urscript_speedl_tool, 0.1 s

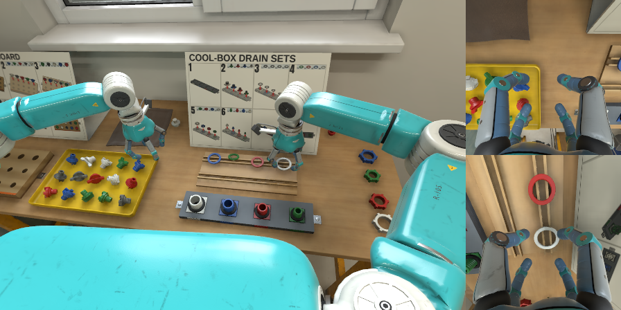R 111 579 442, 0 100 0, 86 0 50, 61, tips 0 -37 123, 37 0 123, 0 37 123, -37 0 123. L -292 545 474, 0 100 0, 80 0 60, 61, tips 0 37 123, 37 0 123, 0 -38 123, -37 0 123. Base. Camera 630, -6 78 63, 100 8 0

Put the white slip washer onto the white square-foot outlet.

speedl(in_tool([0.005, 0.006, 0.009, -0.03, 0.02, -0.10]), a=5) # right
rq_move(133) # right
set_thumb([0.000, 0.000, 0.000]) # right
set_index([0.000, 0.000, 0.000]) # right
set_middle([0.000, 0.000, 0.000]) # right
set_ring([0.000, 0.000, 0.000]) # right
speedl(in_tool([0.000, 0.000, 0.000, 0.00, 0.00, 0.00]), a=5) # left
rq_move(130) # left
set_thumb([0.000, 0.000, 0.000]) # left
set_index([0.000, 0.000, 0.000]) # left
set_middle([0.000, 0.000, 0.000]) # left
set_ring([0.000, 0.000, 0.000]) # left
set_base([0.000, 0.000, 0.00])
